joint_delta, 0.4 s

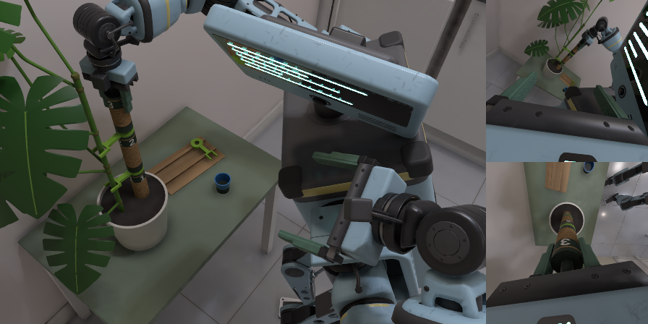R joints 140 20 -103 72 -66 94 157, 565 -120 512, 0 0 -100, -96 28 0, 43. L joints 90 100 29 135 -35 83 64, 157 256 724, 71 -52 -47, -34 -84 41, 110. Torso joints 432. Base. Camera 224 615 1226, 4 -64 -77, -100 -8 2

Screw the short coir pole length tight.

R504499492498511495601512 L500501500500500500500500 B500500500
